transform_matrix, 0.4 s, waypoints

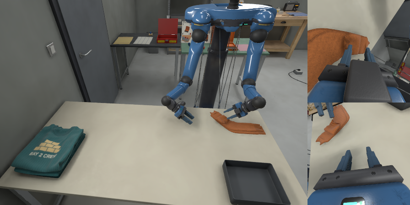R 553 -268 56, 26 81 -53, 95 -30 0, 45. L 499 -7 72, -28 -60 -75, -66 -45 61, 40. Base. Camera 1444 -432 907, -78 -9 -62, -9 100 -3
right matrix: 0.159 0.953 0.258 0.553 0.507 -0.303 0.807 -0.268 0.847 0.003 -0.531 0.056; gripper: 0.045
left matrix: 0.699 -0.658 -0.280 0.499 -0.662 -0.446 -0.602 -0.007 0.272 0.606 -0.748 0.072; gripper: 0.040
base: 0.000 0.000 0.000

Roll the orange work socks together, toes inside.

right matrix: 0.159 0.953 0.259 0.553 0.507 -0.304 0.807 -0.269 0.847 0.003 -0.531 0.056
left matrix: 0.636 -0.765 -0.107 0.471 -0.710 -0.525 -0.469 -0.033 0.303 0.374 -0.877 0.075; gripper: 0.043
